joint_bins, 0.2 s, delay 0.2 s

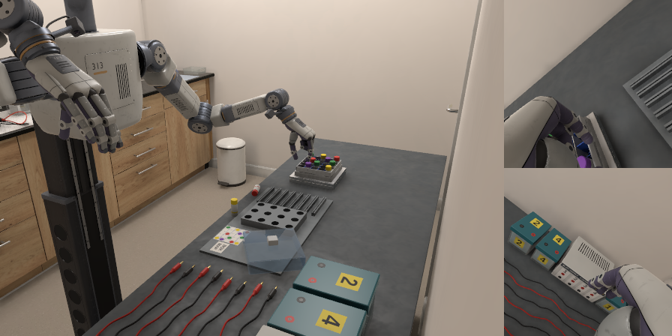R joints 102 87 -72 123 -95 85 -144, 444 -375 422, 0 0 -100, 100 0 0, 96, tips 15 -12 123, 21 106 124, 4 106 125, -13 107 122, -28 104 102. L joints 5 40 12 100 42 -73 -3, 522 457 111, 0 0 -100, -100 1 0, 17, tips 15 -25 124, 15 -69 126, 7 -44 66, -10 -41 59, -21 -39 53. Torso joints 825. Base. Camera 985 -832 632, -42 82 -38, 89 45 -1

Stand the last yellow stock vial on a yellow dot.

128 128 128 128 128 128 128 255 128 128 128 128 128 128 128 128 128 128 128 128 128 128 128 123 118 117 153 110 117 147 49 128 128 128 128 128 128 128 128 128 128 128 129 128 128 129 128 128 128 128
